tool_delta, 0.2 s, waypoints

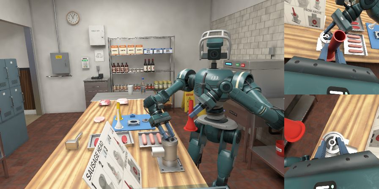R 124 409 900, 42 70 -58, -81 1 -58, 36. L 237 305 916, -75 66 3, 4 1 100, 22. Base. Camera 567, -1 21 98, 100 3 0

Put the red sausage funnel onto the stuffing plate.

R505503471500500500500 L515515519501500499490 B499500500
